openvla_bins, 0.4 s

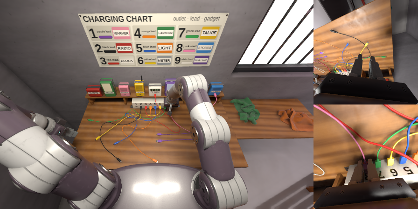R 94 23 945, 0 37 93, -100 1 0, 16. L -419 140 641, 20 40 90, -87 -34 34, 23. Base. Head 0 52. Camera 1620, 0 -61 -79

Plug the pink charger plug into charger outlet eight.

128 128 128 129 128 128 84 128 128 127 128 128 128 62 128 128 128 128 128
